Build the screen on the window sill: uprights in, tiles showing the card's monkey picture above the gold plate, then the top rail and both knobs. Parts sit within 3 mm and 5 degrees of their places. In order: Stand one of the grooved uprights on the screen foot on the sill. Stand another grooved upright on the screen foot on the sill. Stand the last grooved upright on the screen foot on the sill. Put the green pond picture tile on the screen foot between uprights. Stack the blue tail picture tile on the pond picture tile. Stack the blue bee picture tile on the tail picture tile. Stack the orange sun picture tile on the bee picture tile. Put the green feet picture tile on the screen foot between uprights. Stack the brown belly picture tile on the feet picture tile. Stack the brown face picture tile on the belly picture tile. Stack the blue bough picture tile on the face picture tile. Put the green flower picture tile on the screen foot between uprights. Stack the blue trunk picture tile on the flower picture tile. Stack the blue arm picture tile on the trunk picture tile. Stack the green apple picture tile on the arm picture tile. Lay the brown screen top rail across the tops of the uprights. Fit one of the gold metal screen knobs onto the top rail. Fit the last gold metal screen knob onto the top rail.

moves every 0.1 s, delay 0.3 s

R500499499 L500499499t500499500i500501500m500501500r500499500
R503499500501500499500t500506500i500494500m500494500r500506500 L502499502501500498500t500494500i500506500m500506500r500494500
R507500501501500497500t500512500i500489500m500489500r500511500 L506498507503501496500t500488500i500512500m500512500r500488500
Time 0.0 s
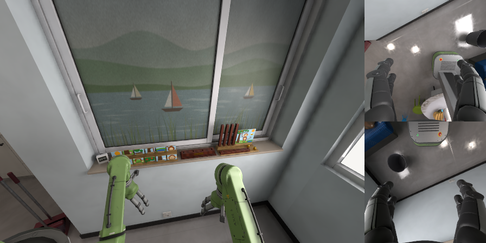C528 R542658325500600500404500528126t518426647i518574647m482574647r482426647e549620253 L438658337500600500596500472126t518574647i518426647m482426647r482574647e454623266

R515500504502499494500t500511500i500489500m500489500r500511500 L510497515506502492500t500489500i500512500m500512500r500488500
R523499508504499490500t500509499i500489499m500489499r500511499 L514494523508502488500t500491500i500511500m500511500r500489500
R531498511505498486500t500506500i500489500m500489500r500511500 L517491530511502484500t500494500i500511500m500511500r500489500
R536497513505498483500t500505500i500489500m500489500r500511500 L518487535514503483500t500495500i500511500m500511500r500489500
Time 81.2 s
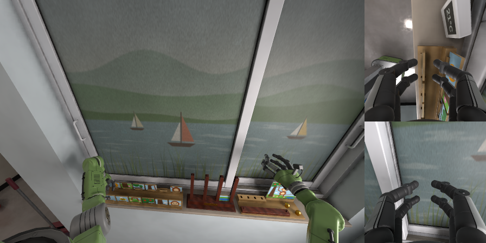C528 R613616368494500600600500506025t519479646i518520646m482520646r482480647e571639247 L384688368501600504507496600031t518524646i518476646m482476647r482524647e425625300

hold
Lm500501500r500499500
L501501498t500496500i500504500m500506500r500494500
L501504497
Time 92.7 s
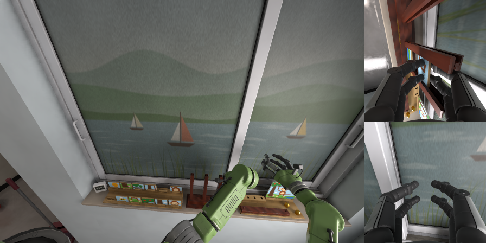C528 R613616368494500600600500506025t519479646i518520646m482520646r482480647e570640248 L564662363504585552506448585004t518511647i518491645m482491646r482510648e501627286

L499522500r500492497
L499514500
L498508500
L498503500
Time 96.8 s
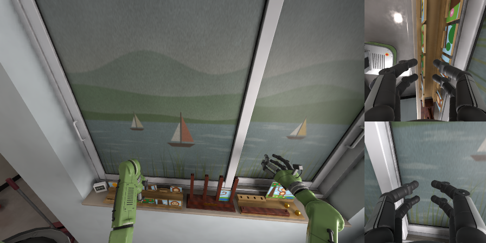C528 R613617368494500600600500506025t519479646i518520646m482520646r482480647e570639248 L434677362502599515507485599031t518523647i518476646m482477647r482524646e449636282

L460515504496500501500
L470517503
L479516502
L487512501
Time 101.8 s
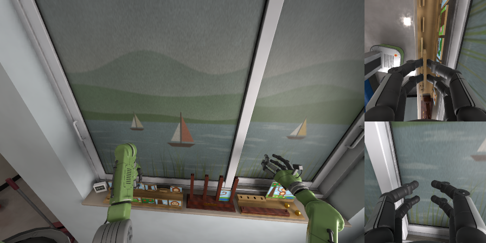C528 R613617368494500600600500506025t519479646i518520646m482520646r482480647e570639248 L438659365500600507507493599000t518507646i518491646m482492646r482508646e450624289

L549475497501500499500
L549475497501500499500
L549475497
L549476497501500499500
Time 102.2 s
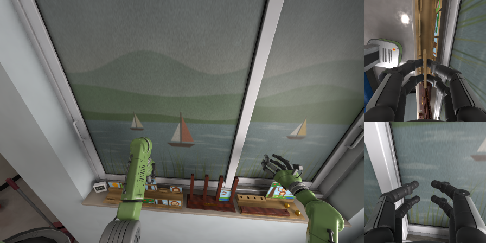C528 R613617368494500600600500506025t519479646i518520646m482520646r482480647e570639247 L459649365500600509507491599000t518507646i518491646m482492646r482508646e457619289

L549478497
L549480497501500499500
L550485497
L551490496499500498500
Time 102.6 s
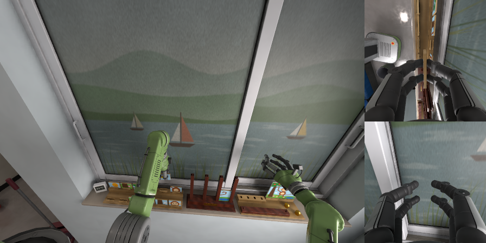C528 R613617368495500600600500505025t519479646i518520646m482520646r482480647e570639248 L483638364501599511507489599000t518507646i518491646m482492646r482508646e465613290

L553494496498500497500
L553496495498500497500
L553498495498500497500
L553498495498501497500
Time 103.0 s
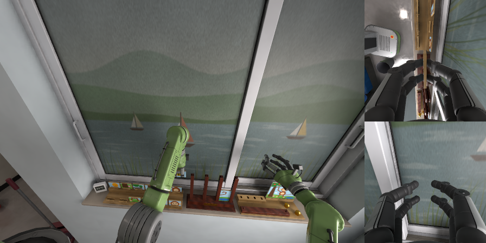C528 R613617368495500600600500505025t519479646i518520646m482520646r482480647e570639247 L505635363502600509507491599000t518507646i518491646m482492646r482508646e474607293

L553498496498501497500
L553498496498500497500
L553498495498500497500
L553498495498500496500
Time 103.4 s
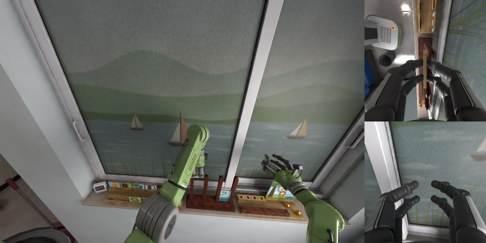C528 R613617368495500600600500505025t519479646i518520646m482520646r482480647e570639247 L525634362505600506507494600000t518507646i518491646m482492646r482508646e485605298

L551498496
L547498497499500497500
L540498498
L532499499500500498500
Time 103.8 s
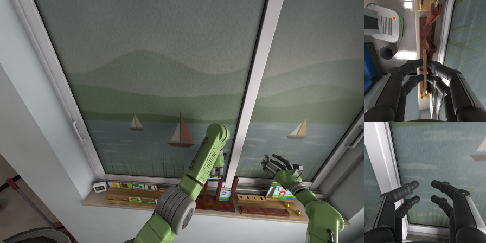C528 R613617368495500600600500505025t519479646i518520646m482520646r482480647e570639247 L550634360508600503507497600000t518507646i518491646m482492646r482508646e498604303

L520499500500500498500
L510499500
L502499500
L499499500
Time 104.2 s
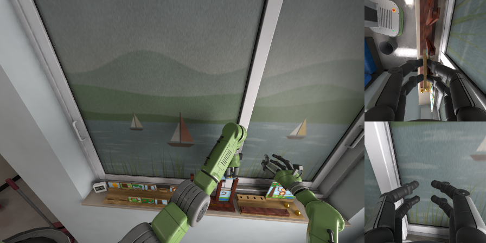C528 R613617368495500600600500505025t519479646i518520646m482520646r482480647e569639247 L563634360510600501507498600000t518507646i518491646m482492646r482508646e507601306

hold
hold
hold
hold
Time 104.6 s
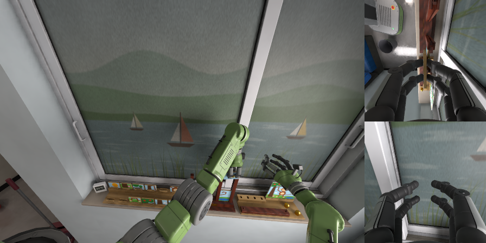C528 R613617368494500600600500506025t519479646i518520646m482520646r482480647e570639247 L564634360510599502507498600000t518507646i518491646m482492646r482508646e508601307

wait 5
L497499498
L496499498
hold
hold
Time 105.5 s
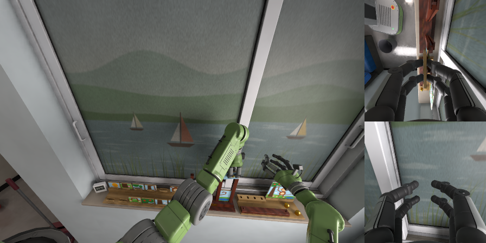C528 R613617368494500600600500506025t519479646i518520646m482520646r482480647e570639247 L564634360510599502507498600000t518507646i518491646m482492646r482508646e508601307

hold
L498499500
L499499501500501500500
L499499503
L498499504500502500500
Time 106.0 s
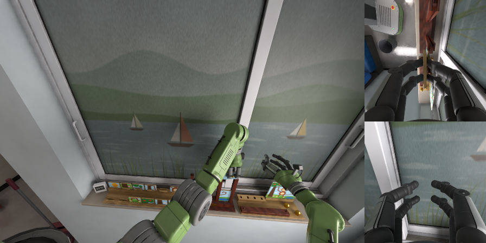C528 R613617368494500600600500506025t519479646i518520646m482520646r482480647e570639247 L563634360510599502507498600000t518507646i518491646m482492646r482508646e508601307

L498499504
L499498504500502499500
L499499504
L498501503
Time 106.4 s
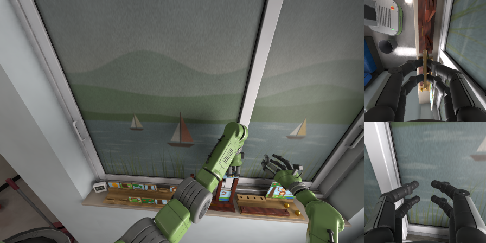C528 R613617368494500600600500506025t519479646i518520646m482520646r482480647e570639247 L563634362510599501509498600000t518507646i518491646m482492646r482508646e508600308

L497502501
L497503499
L496503499500501500500
L494502499
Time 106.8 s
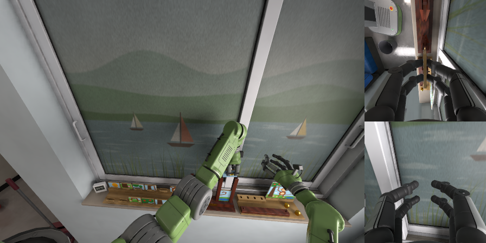C528 R613617368494500600600500506025t519479646i518520646m482520646r482480647e570639247 L564634364511599501510498599000t518507646i518491646m482492646r482508646e508599309

L494502499501500501500
L496502499501500503500
L499503498500500504500
L501503498500500505500
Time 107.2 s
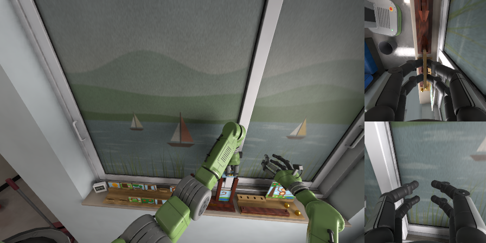C528 R613617368494500600600500506025t519479646i518520646m482520646r482480647e570639247 L562636364510599501511498599000t518507646i518491646m482492646r482508646e507600309

L501504498501500505500
L501504498501500504500
L500505498
L500503499500500501500
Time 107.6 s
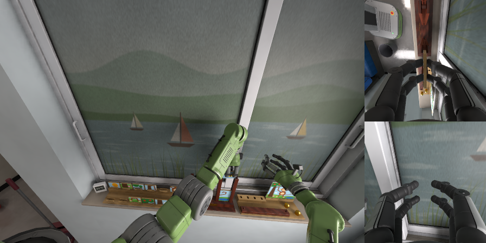C528 R613617368494500600600500506025t519479646i518520646m482520646r482480647e570639247 L563637364504600502511498599000t518507646i518491646m482492646r482508646e510598309

L499502499500500501500
hold
hold
hold
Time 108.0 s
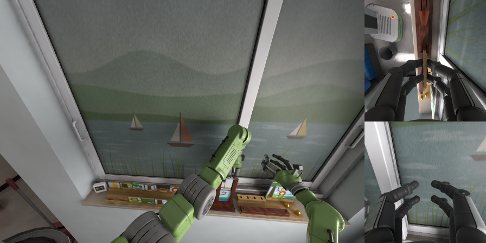C528 R613617368494500600600500506025t519479646i518520646m482520646r482480647e569639247 L563639364501600501511498599000t518507646i518491646m482492646r482508646e511597309

L498504498t500484492i500523488m500524487r500478488
L498511498501499500500t500488494i500518491m500519491r500483491
R498499499 L498521498t500490495i500515493m500515493r500486493
L498528498501499500500t500492497i500512495m500512495r500489495
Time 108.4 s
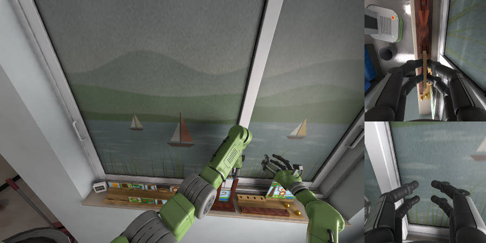C528 R613617368494500600600500506025t519479646i518520646m482520646r482480647e569639247 L563641364500600502511498599000t518507646i518491646m482492646r482508646e511597309

L498535498501498500500t500493497i500510496m500510496r500491496
L498535499t500494498i500508497m500508497r500492497
L498530499501499500500t500495498i500507497m500507497r500493497
L498524498501499500500i500506497
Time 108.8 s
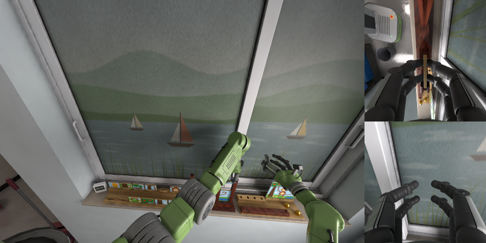C528 R613617368494500600600500506025t519479646i518520646m482520646r482480647e570639247 L564652364500600503509497600001t518508647i518491646m482492646r482509646e510604307

L498516498t500495498i500506498m500506498r500494498
L498509498i500506498
Lt500496498i500505498m500505498r500495498
hold
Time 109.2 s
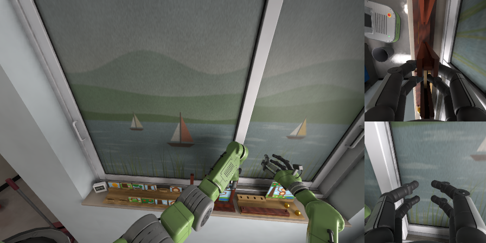C528 R613617368494500600600500506025t519479646i518520646m482520646r482480647e569639247 L564663363500600504507497600002t518508647i518490646m482491647r482509646e510609306

hold
Lt500498499i500503499m500503499r500497499
L498497499t500500501i500500501m500501500r500500501
L498489499t500501500i500499500m500499500r500501500
L498479499t500501500i500498500m500498500r500502500
L498465499t500502499i500498499m500498499r500502499
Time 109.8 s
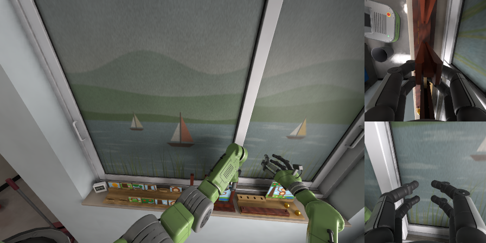C528 R613617368494500600600500506025t519479646i518520646m482520646r482480647e569639247 L564663364500600504508496600004t518509647i518489647m482491647r482510647e510609306

L496456499t500503500i500497500m500497500r500503500
L491454499t500509500i500492500m500492500r500508500
L483459499t500513500i500488500m500488500r500512500
L470470500500500500500i500491500r500510500
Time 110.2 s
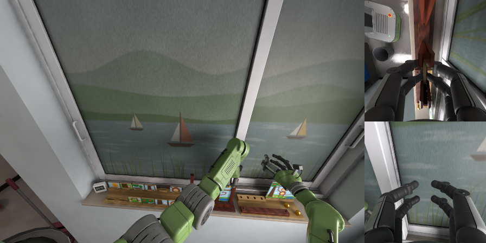C528 R613617368494500600600500506025t519479646i518520646m482520646r482480647e569639247 L563651364500600504507496600008t518511647i518487647m482489647r482512647e510605307

L458482502r500506500
L448493502500500500500
L442498503501500500500
L440501503
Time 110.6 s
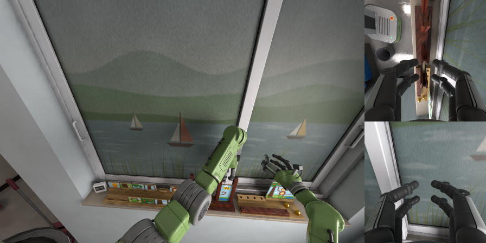C528 R612617368494500600600500506025t519479646i518520646m482520646r482480647e569639247 L550637365501600505507495600031t518524647i518477647m482477647r482523647e504603307

L440501502501500501500
L440502502
L441502503
L441502503500500501500
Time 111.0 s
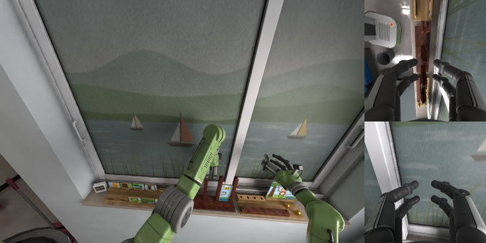C528 R613617368494500600600500506025t519479646i518520646m482520646r482480647e570639247 L530637366502600507507493599032t518524647i518477647m482477647r482524647e490607302

L441503503501500501500
L441505504
L442508505
L443512506
